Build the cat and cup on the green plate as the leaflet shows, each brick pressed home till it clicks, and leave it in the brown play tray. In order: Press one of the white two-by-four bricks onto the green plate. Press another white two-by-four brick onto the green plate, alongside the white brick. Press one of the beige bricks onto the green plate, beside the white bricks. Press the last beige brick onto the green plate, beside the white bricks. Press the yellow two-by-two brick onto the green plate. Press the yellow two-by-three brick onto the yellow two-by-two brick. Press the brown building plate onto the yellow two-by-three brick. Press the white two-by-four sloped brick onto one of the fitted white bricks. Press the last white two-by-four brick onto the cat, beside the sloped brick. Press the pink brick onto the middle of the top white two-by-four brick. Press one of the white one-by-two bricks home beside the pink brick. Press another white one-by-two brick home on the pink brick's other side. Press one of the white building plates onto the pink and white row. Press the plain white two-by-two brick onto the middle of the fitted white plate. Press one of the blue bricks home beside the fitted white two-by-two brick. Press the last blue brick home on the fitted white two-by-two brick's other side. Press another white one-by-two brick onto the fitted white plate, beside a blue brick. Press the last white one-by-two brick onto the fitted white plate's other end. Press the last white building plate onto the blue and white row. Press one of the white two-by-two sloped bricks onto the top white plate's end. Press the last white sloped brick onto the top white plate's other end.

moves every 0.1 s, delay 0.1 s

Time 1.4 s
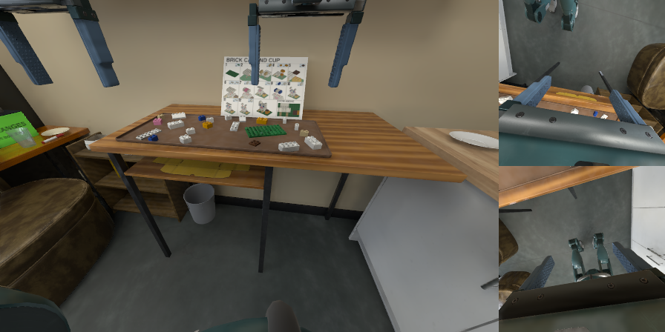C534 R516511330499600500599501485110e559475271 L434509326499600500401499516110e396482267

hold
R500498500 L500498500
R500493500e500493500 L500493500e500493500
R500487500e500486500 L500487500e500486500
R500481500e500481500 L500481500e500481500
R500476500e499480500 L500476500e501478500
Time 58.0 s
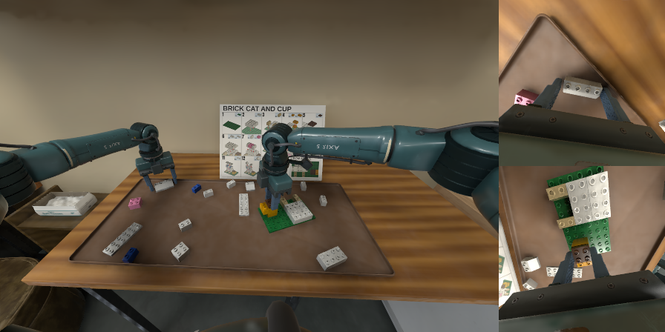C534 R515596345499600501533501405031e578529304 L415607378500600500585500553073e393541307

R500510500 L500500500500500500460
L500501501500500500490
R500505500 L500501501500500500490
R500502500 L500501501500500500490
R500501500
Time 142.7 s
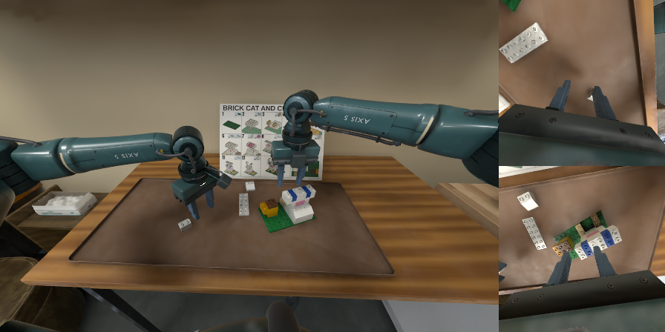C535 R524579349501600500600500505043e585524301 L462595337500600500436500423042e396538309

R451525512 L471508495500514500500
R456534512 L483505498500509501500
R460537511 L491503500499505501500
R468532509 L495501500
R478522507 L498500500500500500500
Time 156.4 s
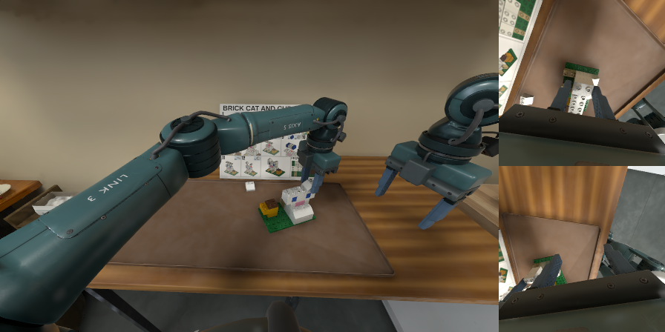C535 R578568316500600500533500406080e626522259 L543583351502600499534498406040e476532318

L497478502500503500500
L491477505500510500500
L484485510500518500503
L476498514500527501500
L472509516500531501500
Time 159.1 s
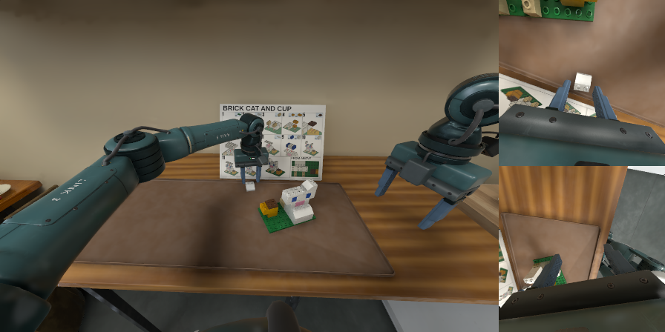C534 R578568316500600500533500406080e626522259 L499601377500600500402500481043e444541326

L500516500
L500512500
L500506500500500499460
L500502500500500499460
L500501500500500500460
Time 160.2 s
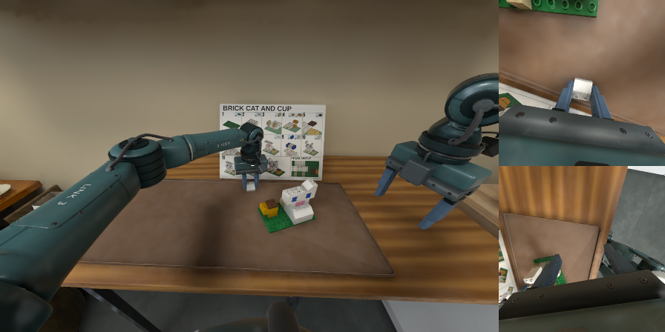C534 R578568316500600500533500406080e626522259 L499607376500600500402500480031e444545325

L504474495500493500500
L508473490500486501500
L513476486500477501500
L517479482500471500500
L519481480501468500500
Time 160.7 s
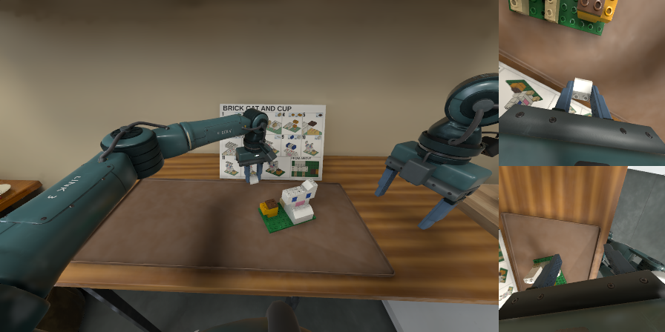C534 R578568316500600500533500406080e626522259 L502594373500600500408500460031e445538325

L519481480501467500500
L519481480500467500500
L519481479500468500500
L519481480500468500500
L519482480500467500500e510487497
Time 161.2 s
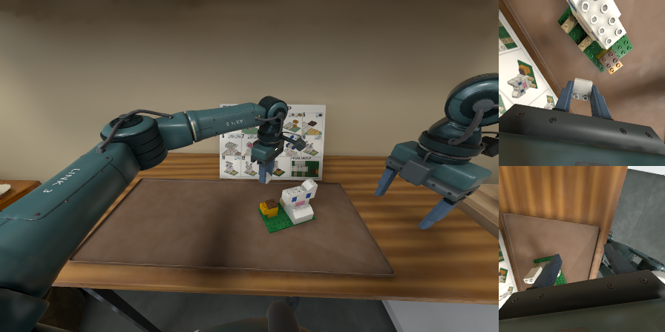C535 R578568316500600500533500406080e626522259 L513584362500600500447500415031e448533325

L519486480501467499500e509486497
R500500500 L519492480501468500500e510491497
L519497480500467500500
L518500482500469500500
L514502486501475499500
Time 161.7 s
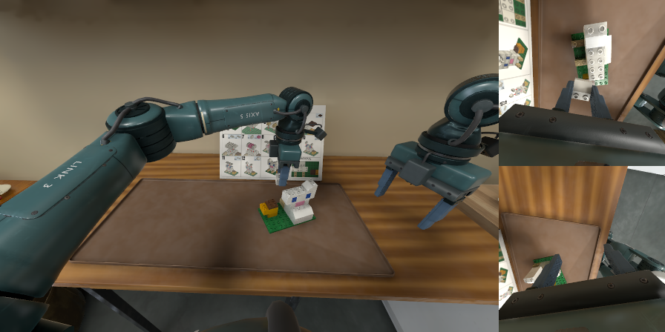C534 R578568316500600500533500406080e626522259 L523578351500600500505500400031e454528324

L510501489501483499500
L505500494500490500500
L503500497499495500500
L501500499500497500500
hold
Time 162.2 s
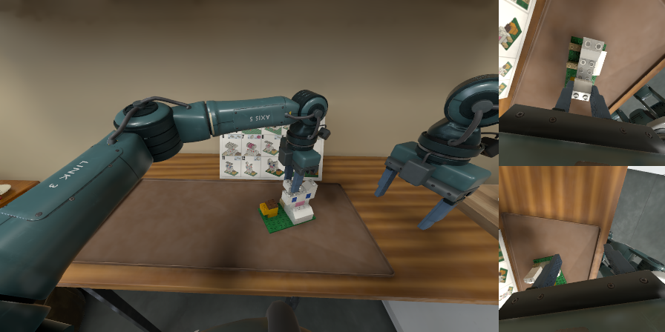C534 R578568316500600500533500406080e626522259 L528578346500600500533500406031e458527323

hold
hold
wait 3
L501504500499500499500
L502507500
L501508501500501499500
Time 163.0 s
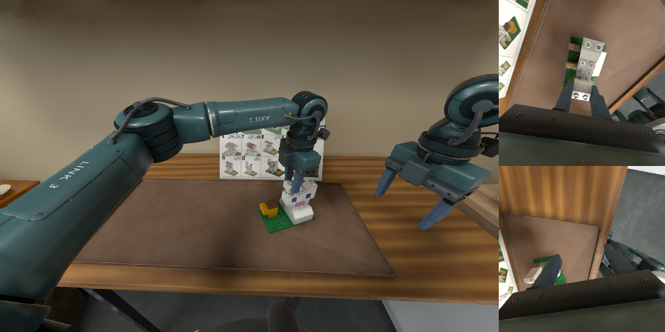C534 R578568316500600500533500406080e626522259 L529579346501600499534499406031e457528323

L501507500
L500506500
L500506500
hold
hold
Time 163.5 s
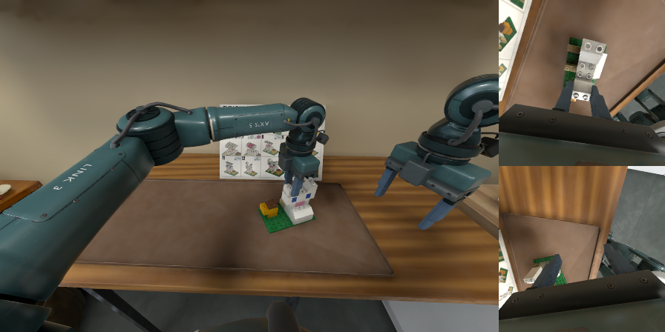C534 R578568316500600500533500406080e626522259 L529582346501600500534499406031e457529324

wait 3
L499501500
hold
L499501500500499500500
L500502500
L500506500
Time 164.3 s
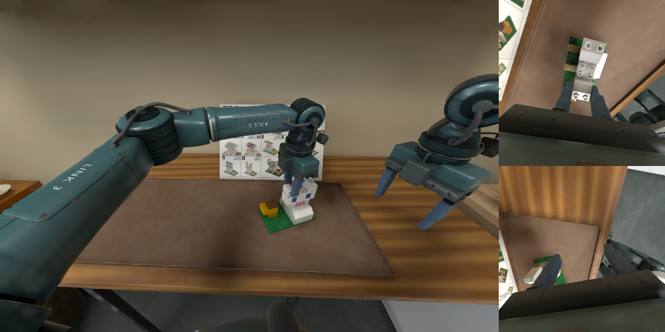C534 R578568316500600500533500406080e626522259 L529582346502600500534499406031e457529323

L501510500
L501510500
hold
L501504500
L500501500
hold
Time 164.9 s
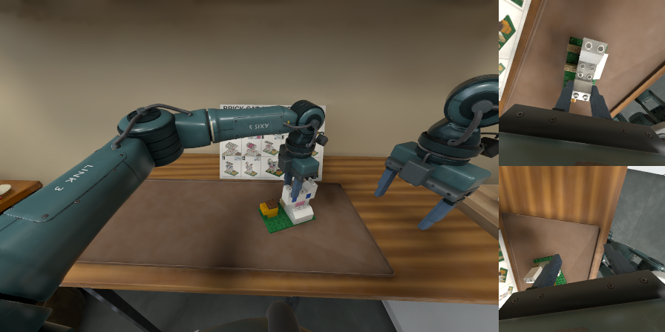C534 R578568316500600500533500406080e627522259 L529583347501600500534499406031e457530324

hold
hold
L501501500500500500510
L501501500500500500509
L500500500
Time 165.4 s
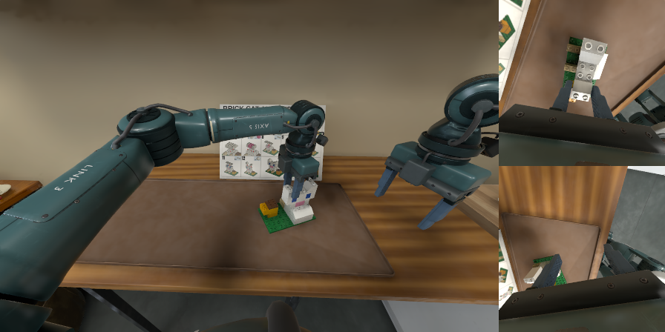C534 R578568316500600500533500406080e626522259 L529583346501600500534499406040e457530324

hold
L500499500
hold
L500494500
L500484500
L492477498
L479477494
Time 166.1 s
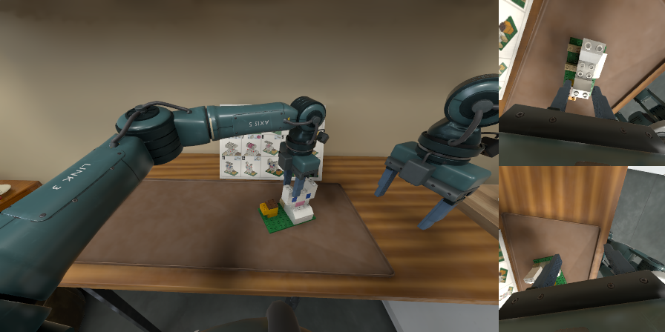C535 R578568316500600500533500406080e626522259 L529580346502600500534499406040e457528323

L463480491500500500540
L448487487
L440491485499500501500
L438492484
L438491484
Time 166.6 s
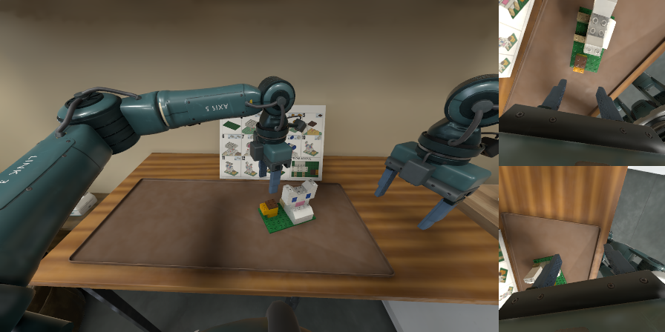C535 R578568316500600500533500406080e626522259 L508570341501600500534500406061e435524323

L439491483
L446493485
L459495489
L474497493
L485498497
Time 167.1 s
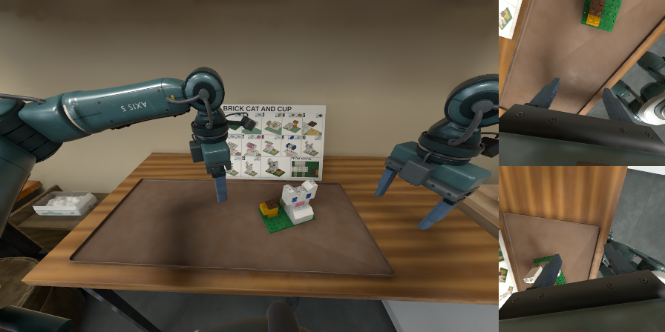C534 R578568316500600500533500406080e627522259 L479566333501600501534500406080e407525314

L492499499
L497500499500500501500
hold
L500500500
hold
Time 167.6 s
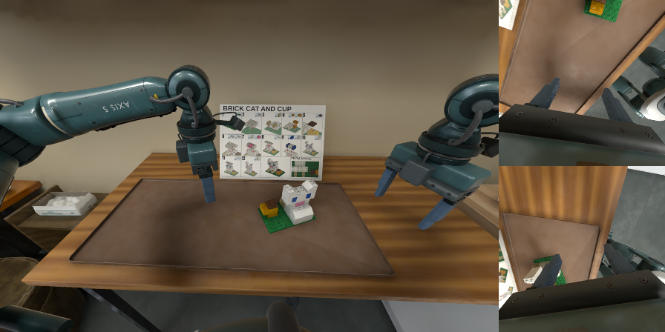C534 R578568316500600500533500406080e626522259 L474566332500600500534500406080e403525312

hold
hold
hold
hold
hold
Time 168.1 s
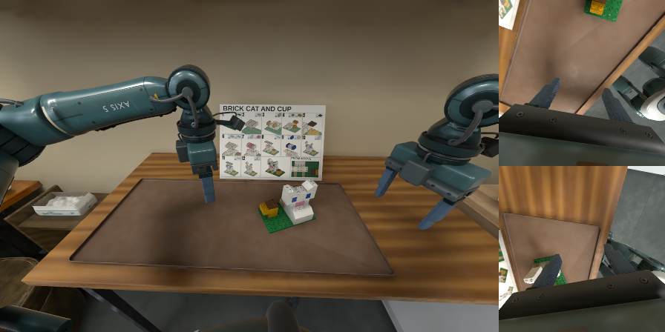C534 R578568316500600500533500406080e626522259 L474566332500600500534500406080e403525312

hold
hold
hold
hold
hold
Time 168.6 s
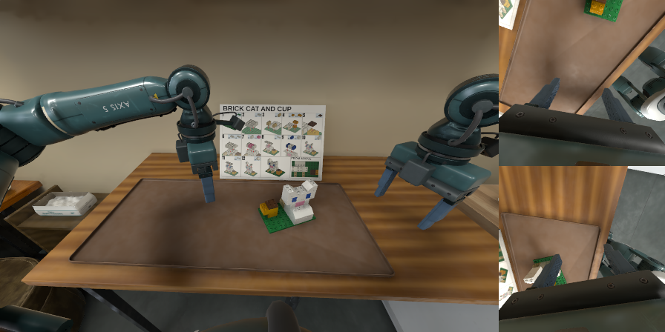C534 R578568316500600500533500406080e626522259 L474566332500600500534500406080e403525312

done
